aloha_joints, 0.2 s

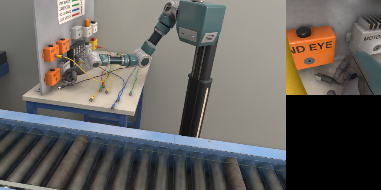R joints 24 12 -3 74 -20 -62 94, 674 -318 874, 53 13 -84, 23 -97 -1, 13, tips 17 27 107, 17 67 108, 6 43 74, -10 40 67, -22 39 59. Torso joints 804. Base. Camera 1139 989 1486, -56 -71 -43, -81 58 9
[0.419, 0.213, -0.053, 1.289, -0.352, -1.079, 1.635, 0.14, 0.017, 0.027, 0.107, 0.017, 0.067, 0.108, 0.006, 0.043, 0.074, -0.010, 0.040, 0.067, -0.022, 0.039, 0.059, 0.804, 0.000, 0.000, 0.000]

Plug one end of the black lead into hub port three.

[0.488, 0.221, -0.121, 1.148, -0.377, -1.044, 1.748, 0.14, 0.017, 0.027, 0.107, 0.017, 0.066, 0.108, 0.006, 0.044, 0.074, -0.010, 0.040, 0.067, -0.021, 0.039, 0.059, 0.804, 0.000, 0.000, 0.000]
